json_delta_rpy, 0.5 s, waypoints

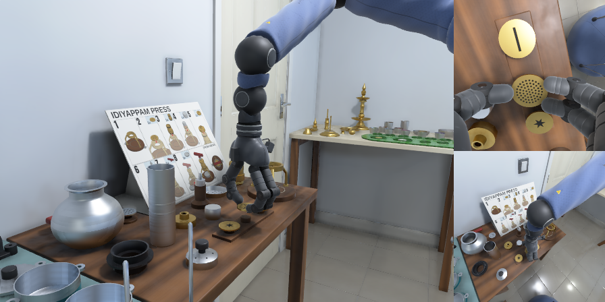R 600 -107 44, 0 1 -100, -96 28 1, 36, tips 0 -31 158, 15 27 160, -15 27 160. Base. Camera 183 575 355, 56 -80 -21, -82 -58 1

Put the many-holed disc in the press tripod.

{"arm": {"position": {"x": 32.9, "y": -132.2, "z": 68.4}, "rotation": {"roll": -0.2, "pitch": -0.3, "yaw": 31.6}, "grip": 0.14, "thumb": {"thumb_x": 0.0, "thumb_y": 2.8, "thumb_z": -1.0}, "index": {"index_x": 0.0, "index_y": -2.8, "index_z": -0.9}, "middle": {"middle_x": 0.0, "middle_y": -3.2, "middle_z": -0.9}}, "base": {"forward": 0.0, "left": 0.1, "turn_left": 0.0}}
